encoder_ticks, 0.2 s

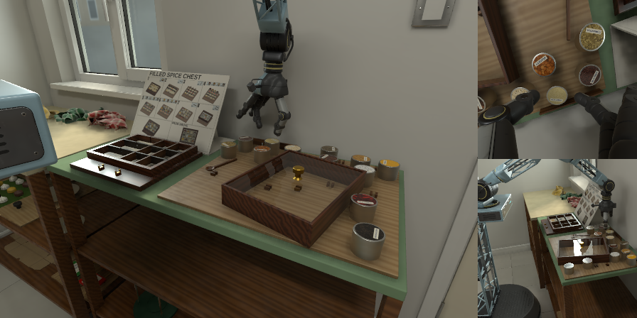R joints 12 57 24 81 -25 47 -59, 839 56 116, -1 4 -100, 19 98 4, 65, tips 0 -45 176, 30 123 159, 0 43 178, -30 123 158. Torso joints 578. Base. Camera 94 -457 381, 69 60 -40, 66 -76 0
2180,2697,2322,2974,1768,2586,1374,65,0,-45,176,30,123,159,0,43,178,-30,123,158,578,0,0,2048

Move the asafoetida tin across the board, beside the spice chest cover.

2170,2731,2315,2916,1768,2601,1372,66,0,-46,176,30,125,157,0,43,178,-30,124,158,578,0,0,2048
